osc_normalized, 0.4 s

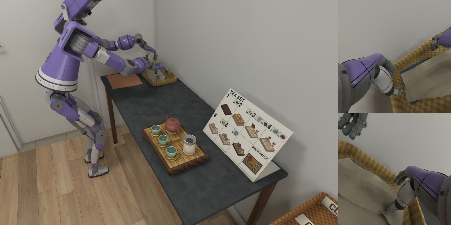R 671 13 799, 34 0 -94, 94 2 34, 70, tips 16 4 124, 21 89 125, 4 89 125, -13 90 122. L 651 193 867, -1 0 -100, -100 -1 1, 45, tips 15 -17 124, 21 -77 125, 4 -77 126, -13 -77 122. Base. Camera -65 -1518 1636, 38 72 -59, 89 -45 3

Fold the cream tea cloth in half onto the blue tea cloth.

[-0.035, 0.002, -0.005, 0.004, -0.004, -0.005, -0.47, 0.000, 0.000, 0.000, 0.000, 0.000, 0.000, 0.000, 0.000, 0.000, 0.000, 0.000, 0.000, 0.000, 0.000, 0.000, 0.000, 0.000, 0.000, 0.05, 0.000, 0.000, 0.000, 0.000, 0.000, 0.000, 0.000, 0.000, 0.000, 0.000, 0.000, 0.000, 0.000, 0.000, 0.000]
